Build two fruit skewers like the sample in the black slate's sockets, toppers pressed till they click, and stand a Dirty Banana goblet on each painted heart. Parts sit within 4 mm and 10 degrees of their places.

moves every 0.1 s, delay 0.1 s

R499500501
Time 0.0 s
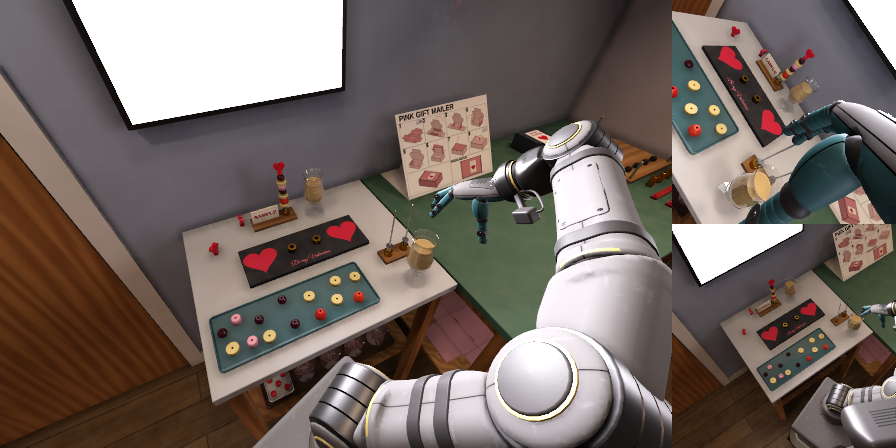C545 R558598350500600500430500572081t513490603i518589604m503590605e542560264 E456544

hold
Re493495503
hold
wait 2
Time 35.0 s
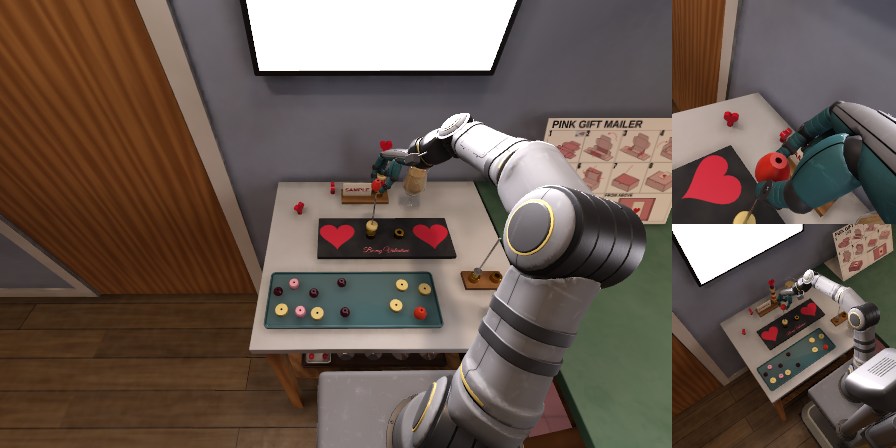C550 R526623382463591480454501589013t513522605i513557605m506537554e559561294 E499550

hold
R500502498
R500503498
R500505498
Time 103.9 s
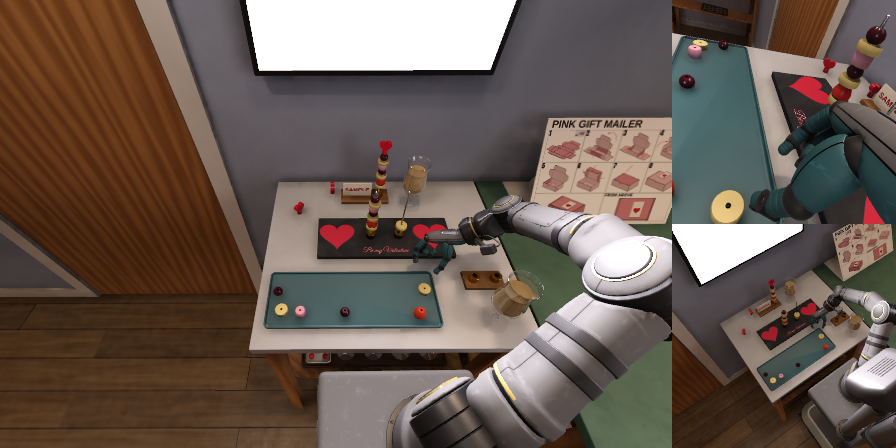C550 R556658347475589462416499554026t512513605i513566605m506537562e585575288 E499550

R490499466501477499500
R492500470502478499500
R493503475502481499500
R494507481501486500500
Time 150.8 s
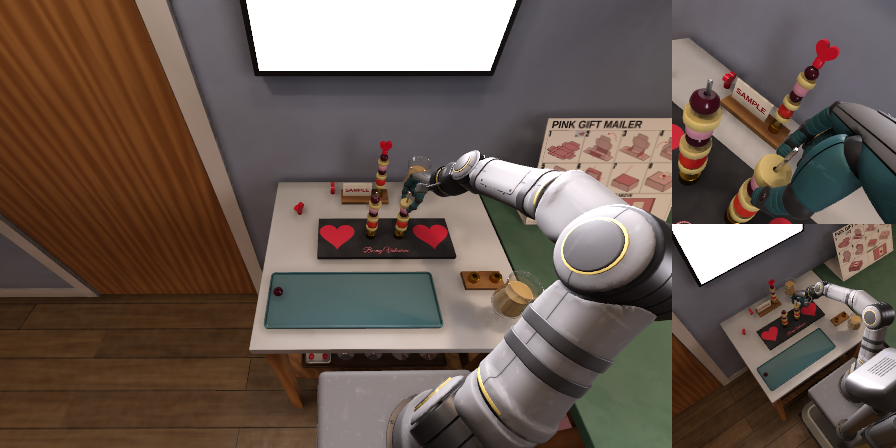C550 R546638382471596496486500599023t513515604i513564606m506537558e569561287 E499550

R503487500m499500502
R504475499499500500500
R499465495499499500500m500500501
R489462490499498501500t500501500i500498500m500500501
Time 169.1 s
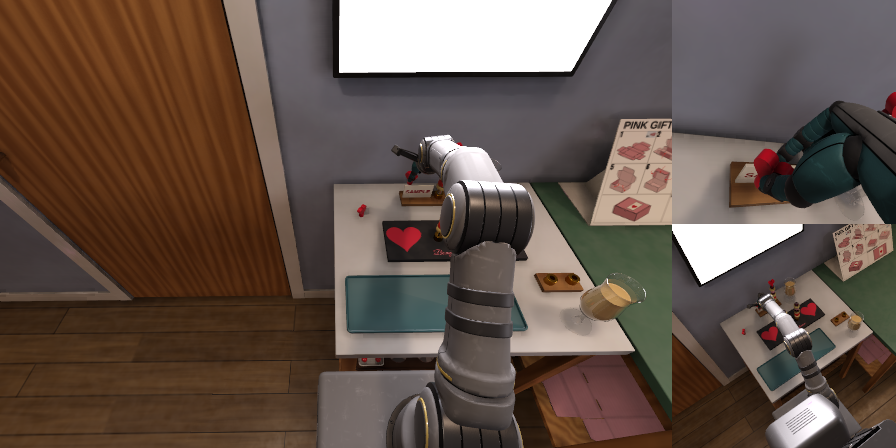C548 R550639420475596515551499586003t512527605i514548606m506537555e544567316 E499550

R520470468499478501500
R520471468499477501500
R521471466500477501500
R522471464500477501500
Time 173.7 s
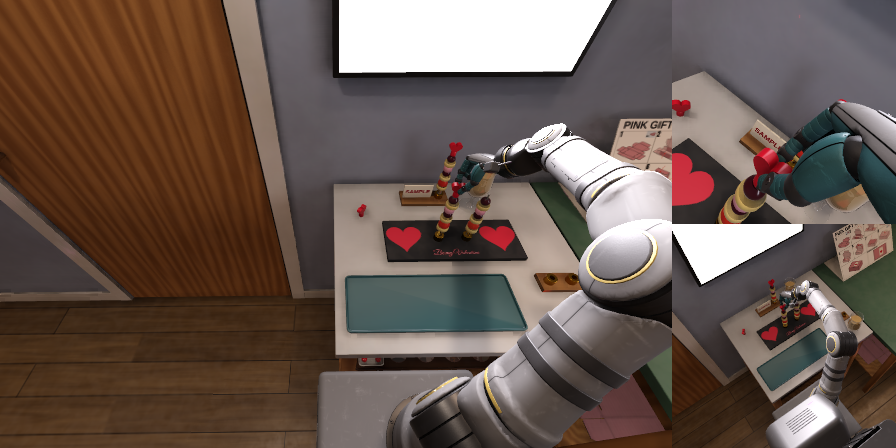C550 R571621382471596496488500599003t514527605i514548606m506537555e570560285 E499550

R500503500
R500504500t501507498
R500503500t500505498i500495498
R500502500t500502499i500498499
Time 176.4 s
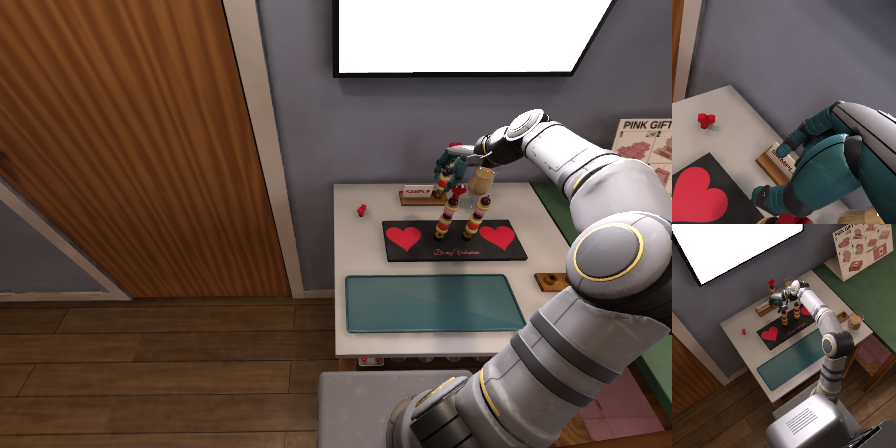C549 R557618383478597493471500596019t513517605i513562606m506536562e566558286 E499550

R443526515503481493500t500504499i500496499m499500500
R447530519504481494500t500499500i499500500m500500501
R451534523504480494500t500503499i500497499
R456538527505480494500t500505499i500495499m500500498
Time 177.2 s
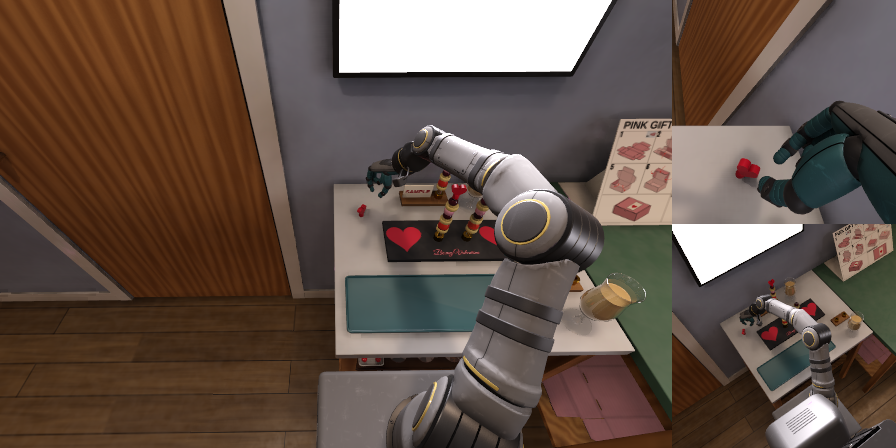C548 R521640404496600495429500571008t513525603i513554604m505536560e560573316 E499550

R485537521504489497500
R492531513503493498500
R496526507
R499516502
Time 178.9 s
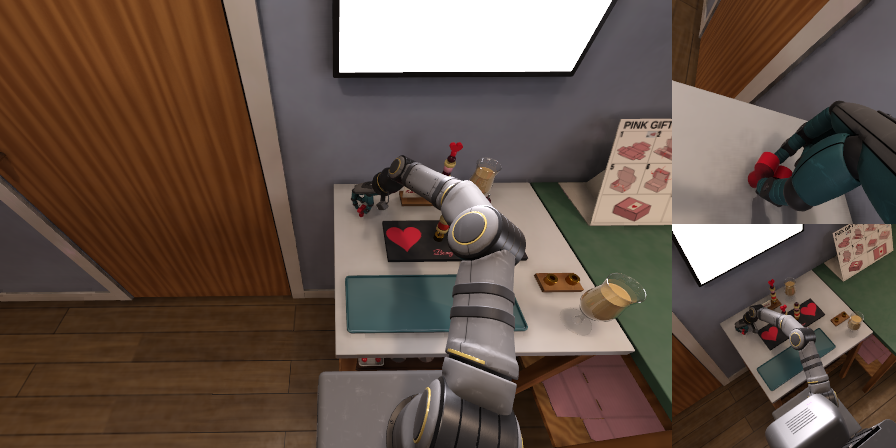C548 R515666414500600500420500560009t513524605i513555605m505536562e555593329 E499550

Rt500503499i500496499m500501500
Rt499500500i500499500m500500501
Rt500504500i500496500
Rt500503501
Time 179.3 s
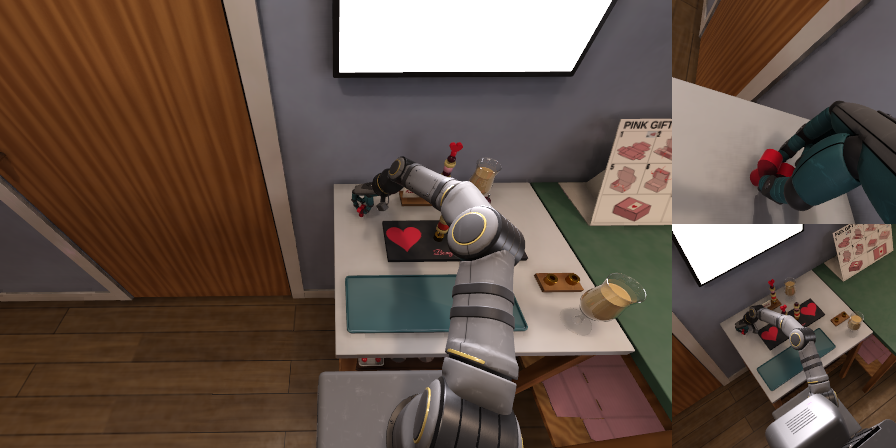C548 R515667414500600500420500560006t513526604i513552605m506537562e555594329 E499550

Rt500503500i500496500
Rt500501500i500499500
Rt501505498i501496498m500500499
Rt501506498i501494498m500500497
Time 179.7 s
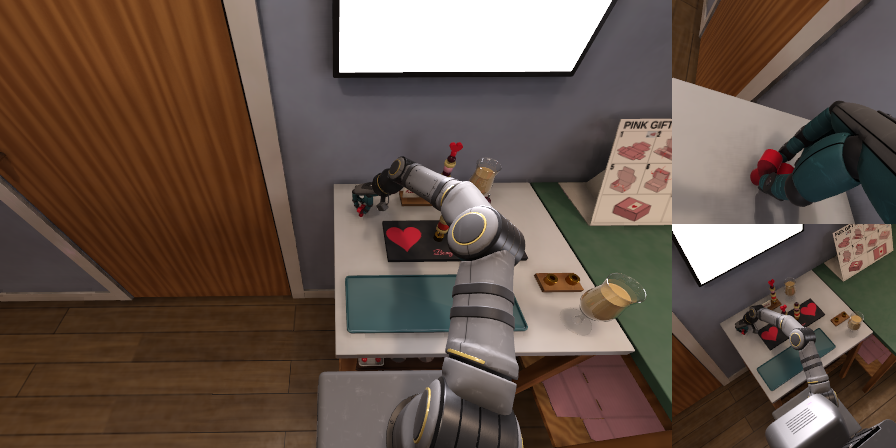C548 R515667414500600500420500560003t513528605i513550606m506537562e555593329 E499550

Rt500507498i501493498
Rm500500497
Rm500500497
hold
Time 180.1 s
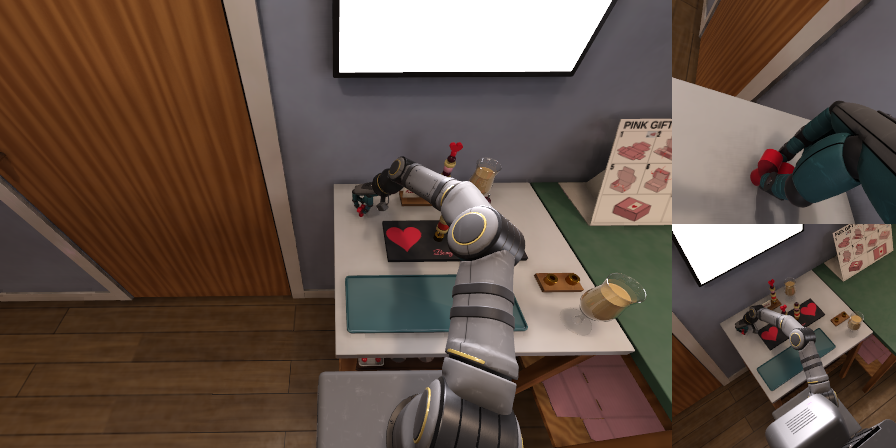C548 R515667414500600500420500560002t513529604i513549605m506537559e555593329 E499550

Rm500500497
R500498499
R502488499
R505477500500501500500t501507498m500500498
R512469500500504500500
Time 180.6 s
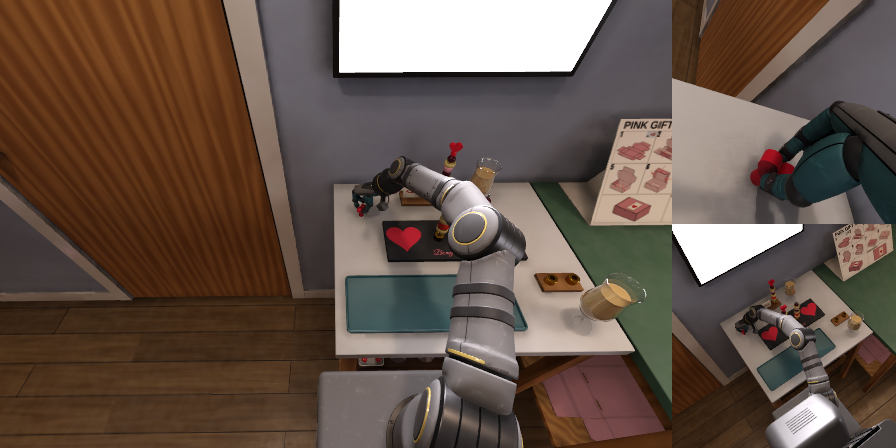C548 R515666414500600500420500560002t512529604i513549605m506537556e555593329 E499550

R520468500500508500500
R533466499500512500500
R543465499500515500500
R550463499500516500500
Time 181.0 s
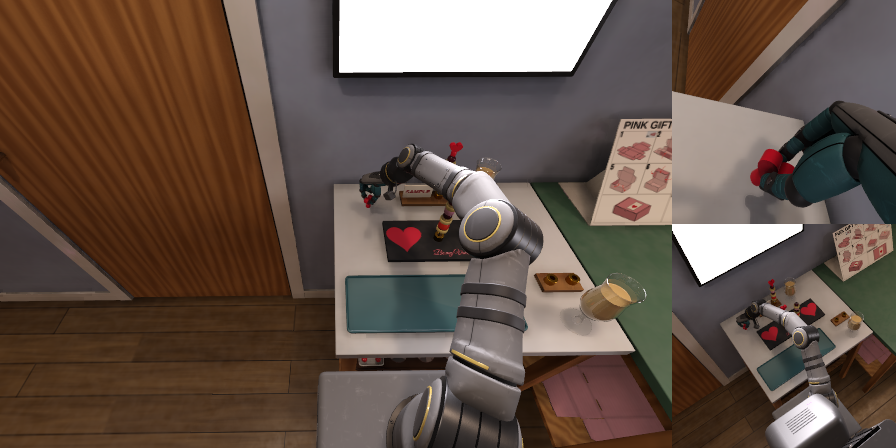C548 R521655414500600500425500566002t513529604i513549605m506537555e557586325 E499550

R553462499500517500500
R554462497499518500500
R554462496499518500500
R554463492500519500500e510480479
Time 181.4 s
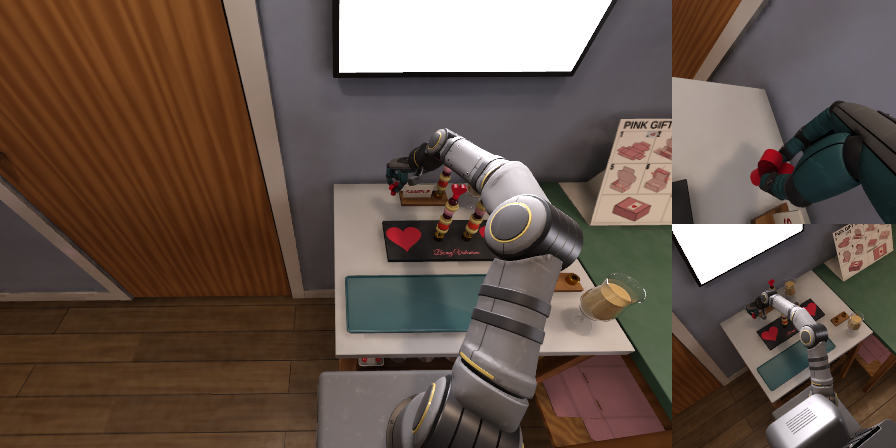C548 R539642414500600500440500580002t513529604i513549605m506537554e562577318 E499550

R554465489500520500500e509479477
R554467483500520500500e507477474
R553468479500519500500e505478474
R552470475500518500500e504478472
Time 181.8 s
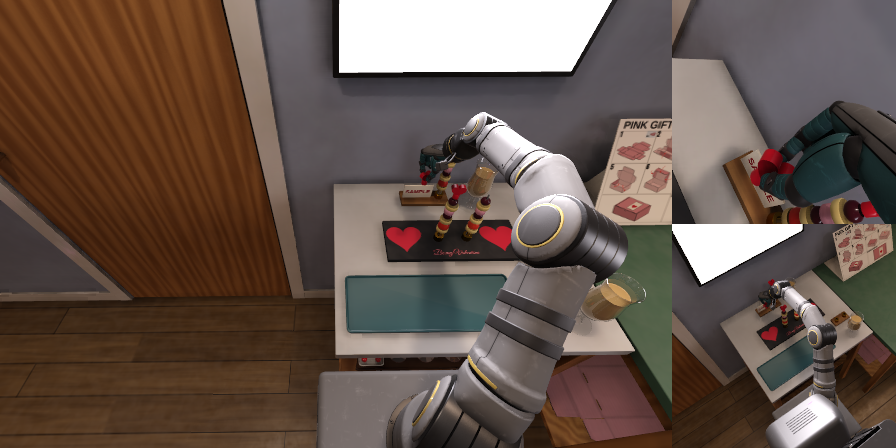C548 R557630411500600500460500592002t513529604i513549605m506537554e565570311 E499550

R551471471499517500500
R549474466499516500500
R546477463499516500500
R539483466500515500500
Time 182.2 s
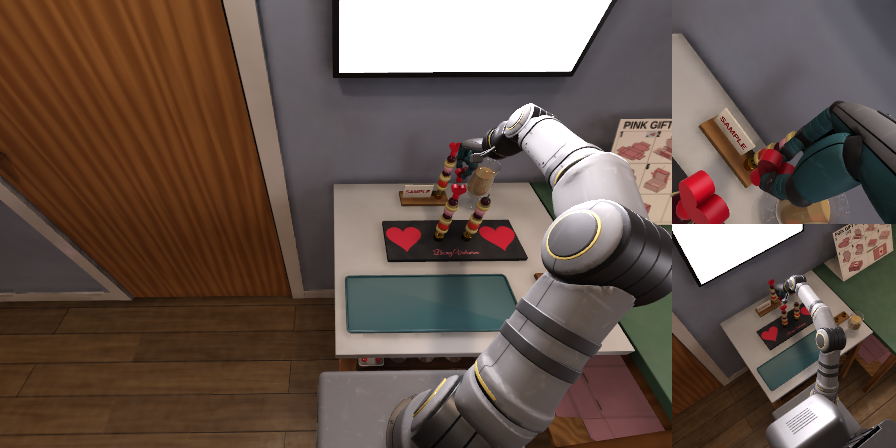C548 R575620401500600500480500598002t513529604i513549605m506537554e566562301 E499550

R530490472500512500500
R520500482499508499500
R512508490
R505509496
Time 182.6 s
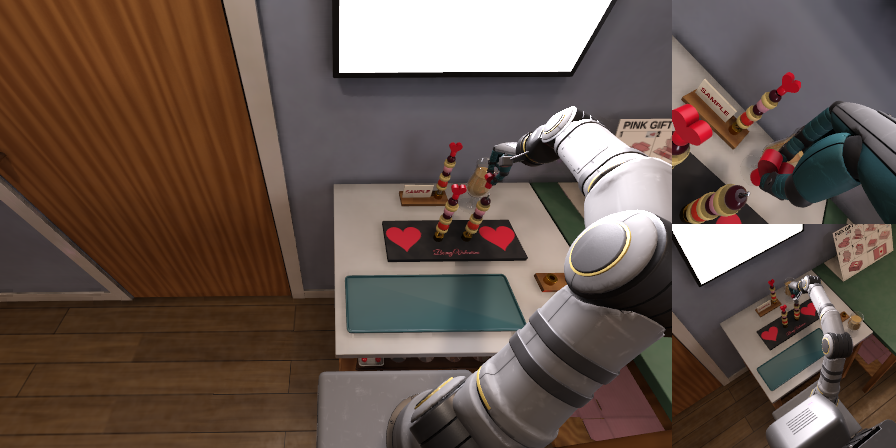C549 R589616383500600501497499600002t513529604i513549605m506537554e565557285 E499550

hold
R500501500500500500500
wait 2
R500501500
R500503501
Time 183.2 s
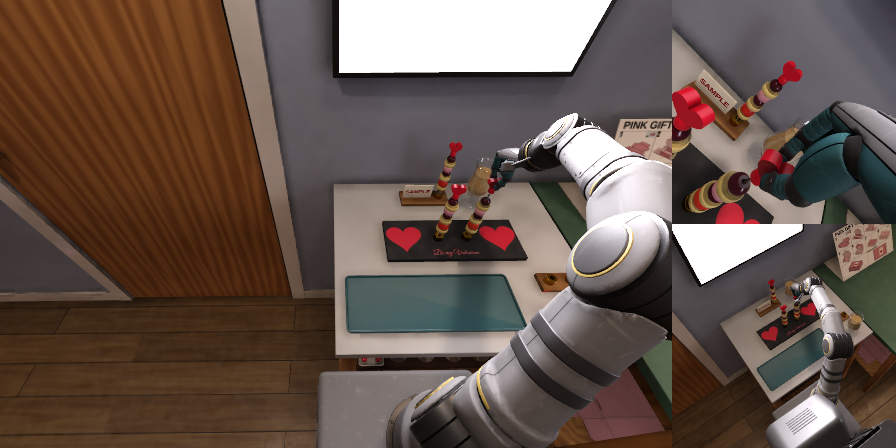C549 R591618382500600500499500600002t513529604i513549605m506537554e565557284 E499550

R500505501
R500506501
R500506500
R500506500
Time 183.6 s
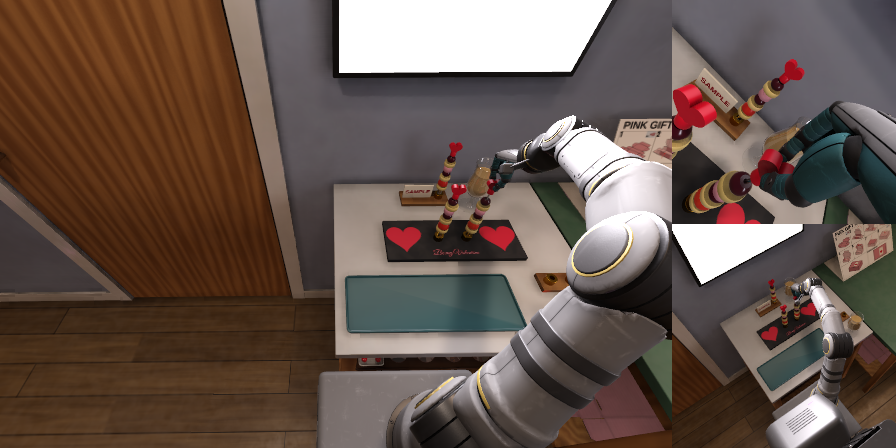C550 R591620382500600500499500600002t513529604i513549605m506537554e566557285 E499550

R500505500
R500505500501500500500
R500505500
R500505500
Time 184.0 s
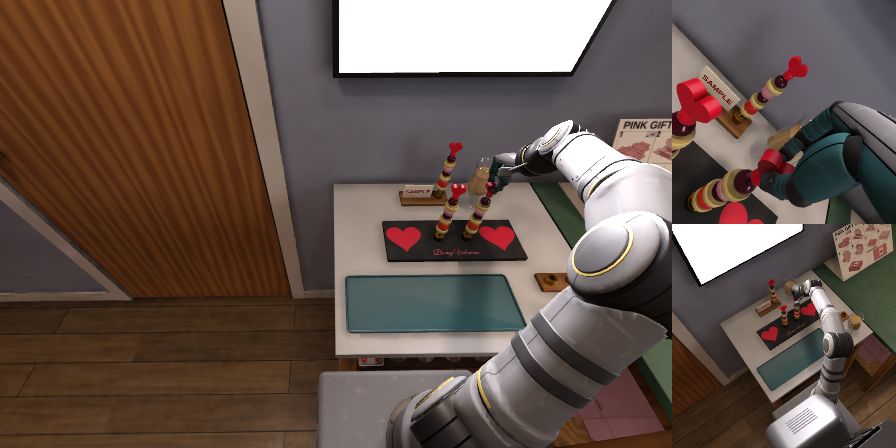C550 R591622382500600500499500600002t513529604i513549605m506537554e566558285 E499550

R500505500
R500505501
hold
hold
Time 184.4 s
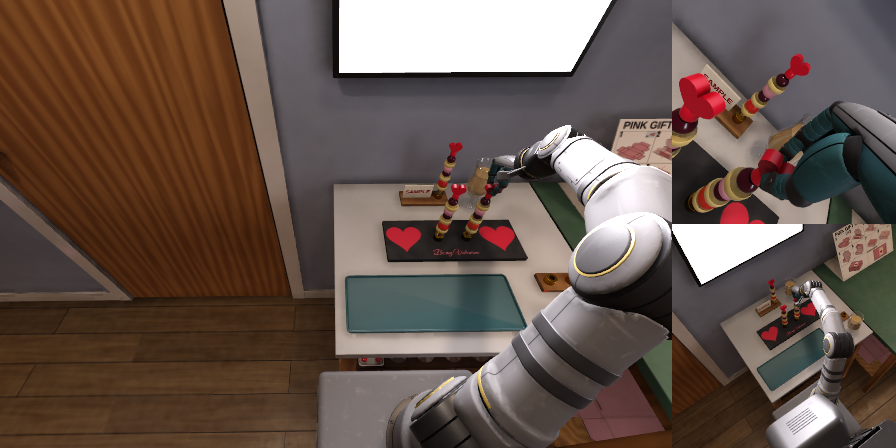C549 R591623382500600501499499600002t513529604i513549605m506537554e566558285 E499550

R500501500
R500499500
R500496500
R500494500
R500494501
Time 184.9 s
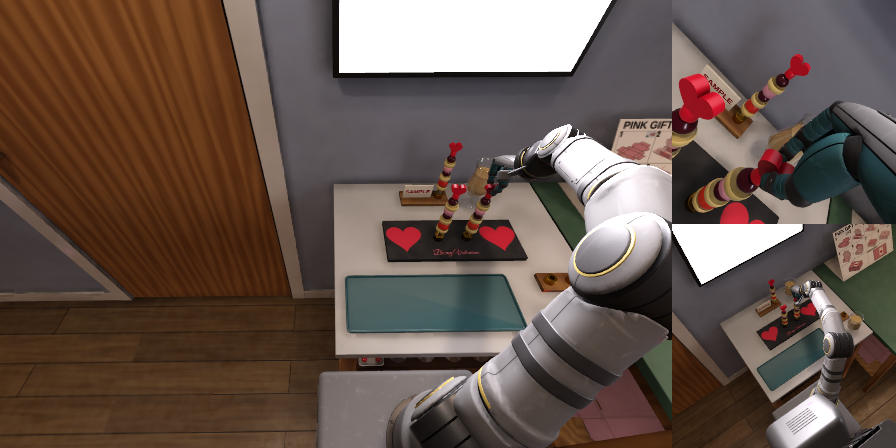C549 R591623382500600501499499600002t513529604i513549605m506537554e566558285 E499550

hold
hold
hold
R500501500
R500503500
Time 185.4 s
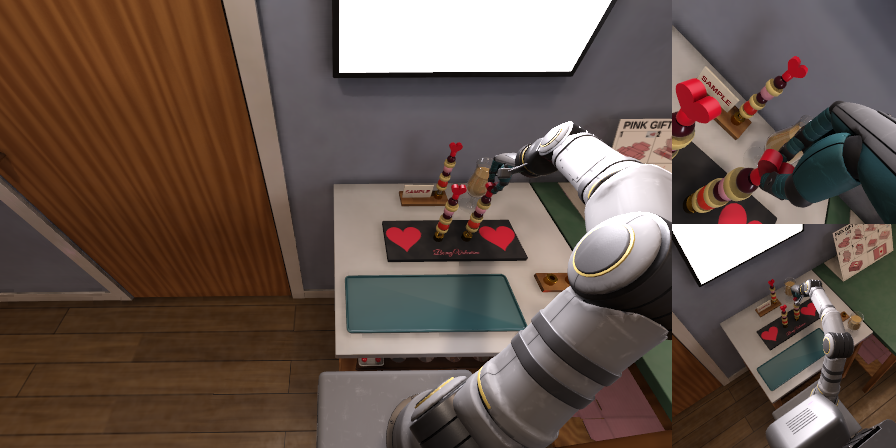C550 R591621382500600501499499600002t513529604i513549605m506537554e566558285 E499550

R500504500
R500503500t502505499i501495499
R500502500t500502500i500498500
Rt500499500i500501500
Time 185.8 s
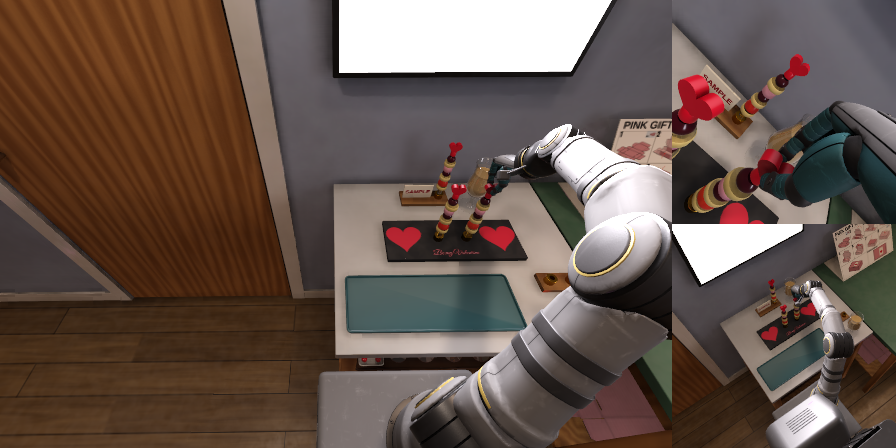C550 R591623382500600501499499600002t513529604i513550605m506537554e566558285 E499550

hold
Rt500498500i500502500
Rt500498500i500503500
Rt500495500i500505500
Rt500496500m500500502
hold
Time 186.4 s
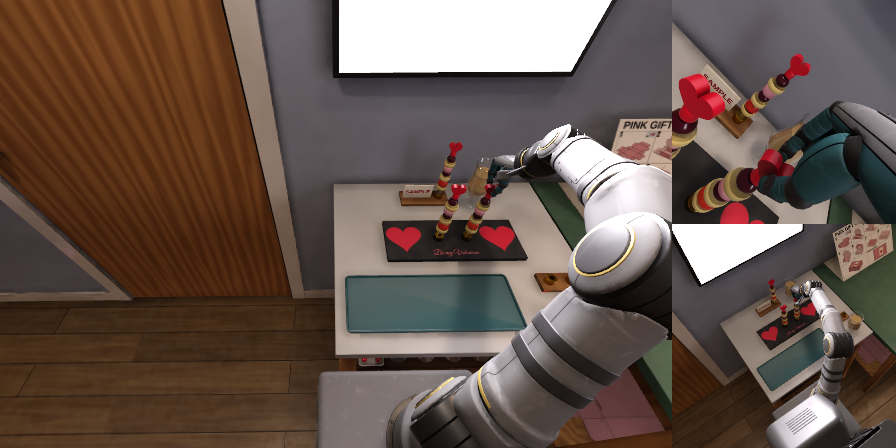C549 R591623382500600501499499600006t513526605i513552606m506537554e566558285 E499550

Rm500500506
hold
hold
R502490501499501501500t500495500i499505500m499500503
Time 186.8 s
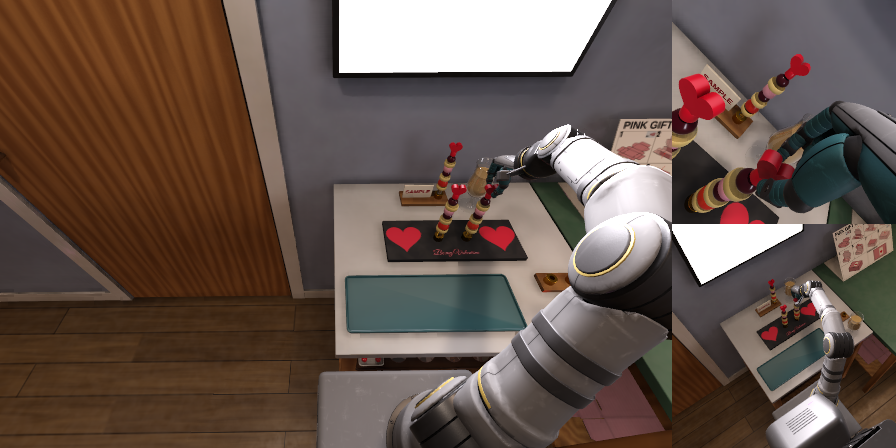C549 R591623382500600501499499600011t513523604i513556606m506537559e566558285 E499550

R504481501499502502500t500489500i499510500
R508480503499504505500t500484500i500515500
R513485504500507507500t500482500i500518500
R517494505500510511500t500481500i500518500
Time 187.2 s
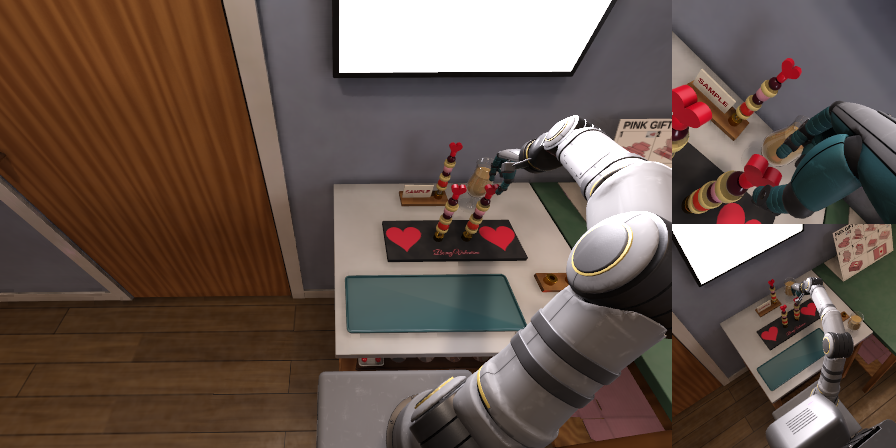C550 R592618382498600500501500600024t513514605i513565606m505537562e566558285 E499550

R520500506501513513500t500485500i500515500
R522506508502514515500t500490499
R524509510503515515500
R523511512503515515500
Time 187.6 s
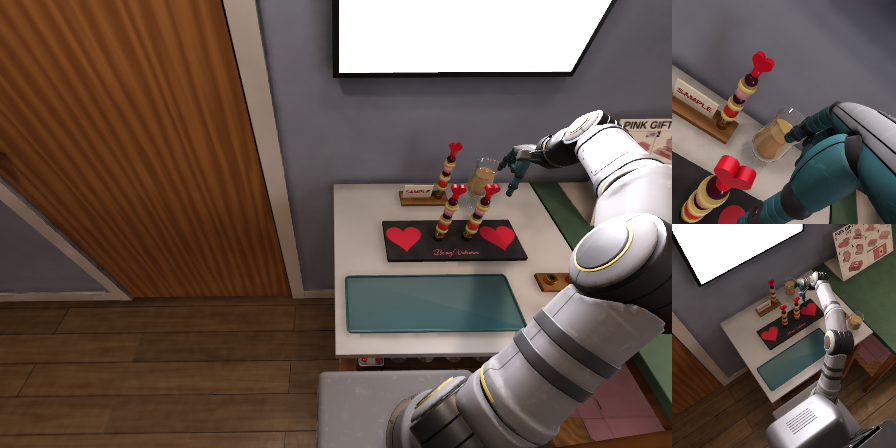C549 R598617384483599502514500599054t512495605i513585605m505537562e570561288 E499550

R521511514504515514500t500499500
R517511516505515514500
R514511518505515514500
R512511520506516514500
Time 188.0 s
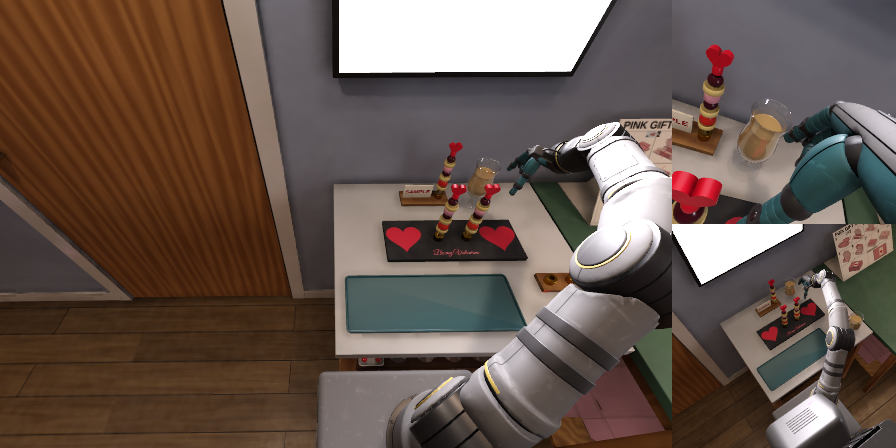C550 R604621389467594510532501595055t512493604i513584606m505537562e575568291 E499550

R510511521507516514500
R510511522508516513500
R510512522508515513500
R510512523508515513500
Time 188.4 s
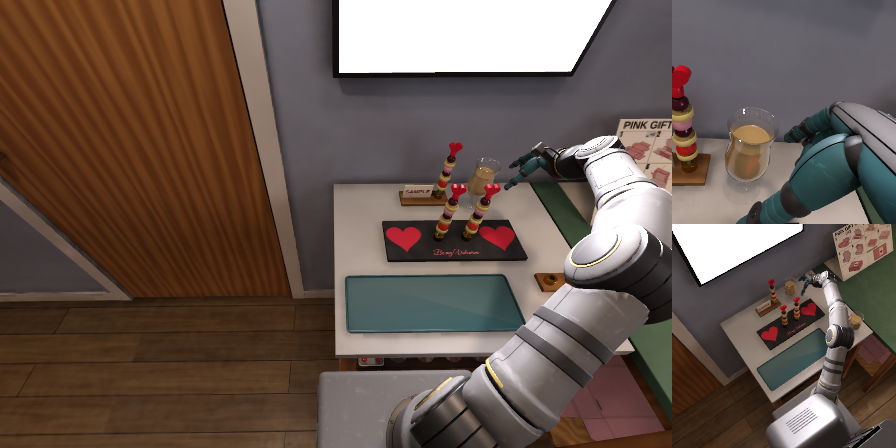C548 R606624405455586524547501588055t513493604i513584606m505537562e578573302 E499550

R509513522509515512500
R508511520509514511500
R507509517508512509500
R504505511505508506500
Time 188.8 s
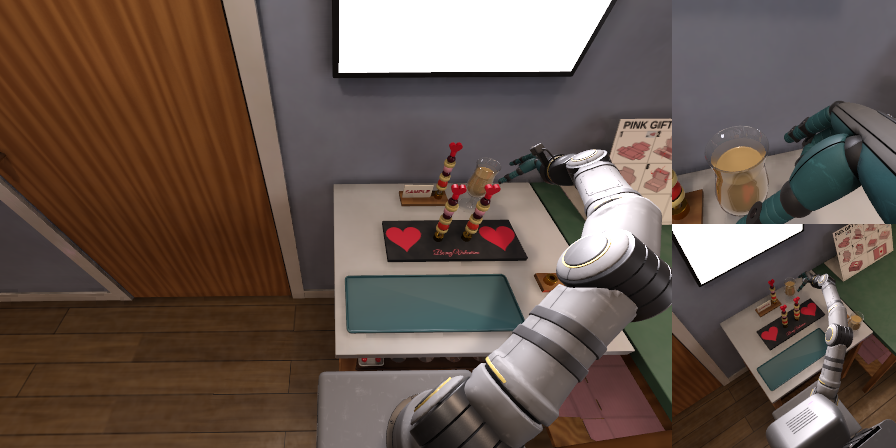C548 R608628413448575540562501578055t513493604i513584606m505537562e581579305 E499550

R502503506
hold
hold
hold
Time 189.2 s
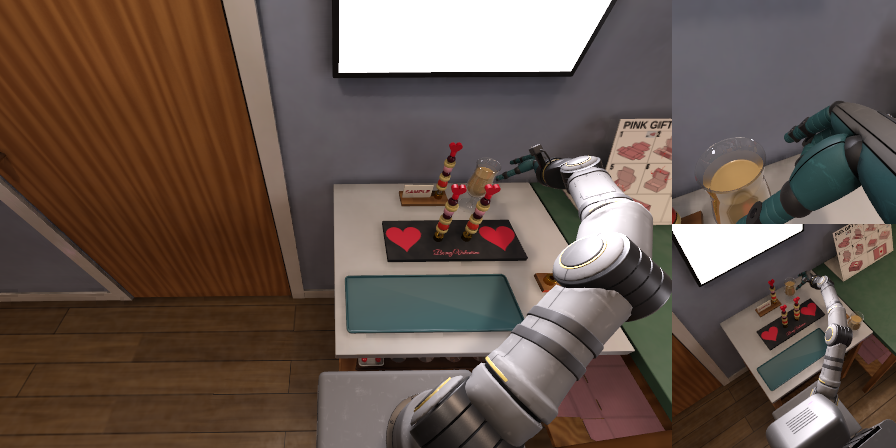C548 R610629417447571547567501574055t513493604i513584606m505537562e581582306 E499550

hold
Ri501502500m500500504
Rt500499499i502503499m500504519
Rt500497499i504504499m499524537
Ri504504499m498544537
Rm497543524
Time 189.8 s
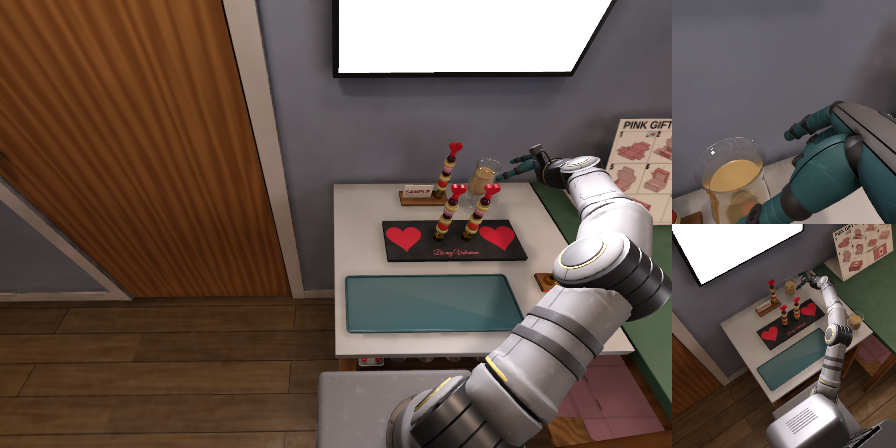C548 R610629417447571547567501574058t513492604i515586605m505540581e581582306 E499550

Rm501529509
Rm501517501
hold
hold
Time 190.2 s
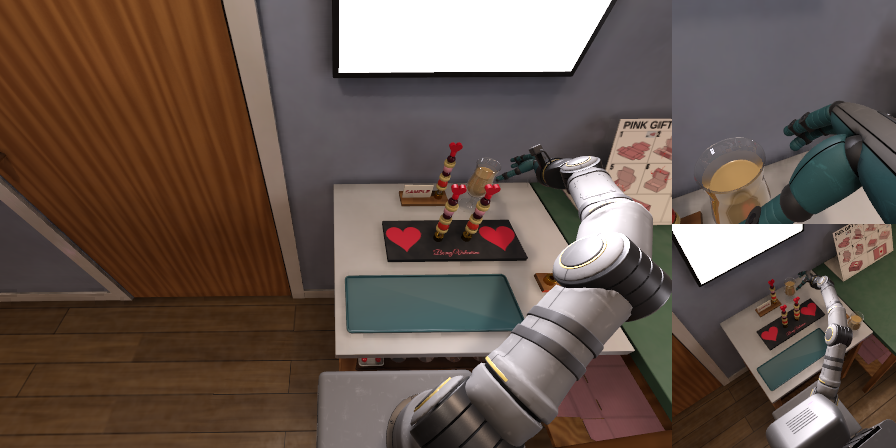C548 R610629417447571547567501574081t512490603i518589604m503584606e581582306 E499550

R495506505501500499500t500503501i500497501m500498499
R490512510
R487518514
R486518515
